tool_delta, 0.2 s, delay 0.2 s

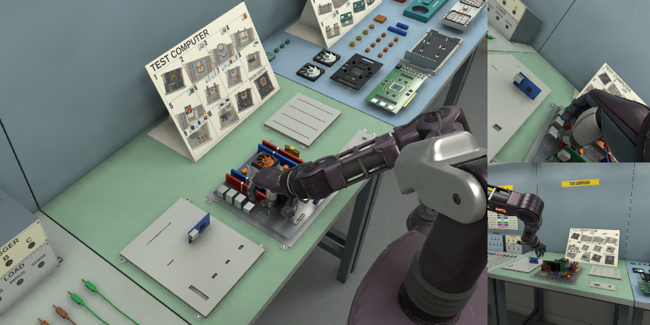R 40 943 793, -20 97 15, -76 -25 60, 14, tips 13 27 104, 21 52 106, 5 53 106, -8 35 51, -18 33 46. Base. Camera 1043, 0 72 70, 100 0 0

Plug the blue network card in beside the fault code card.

R590570519507501499501t500500500i500500500m500501500r500500505l501500503 B500500500
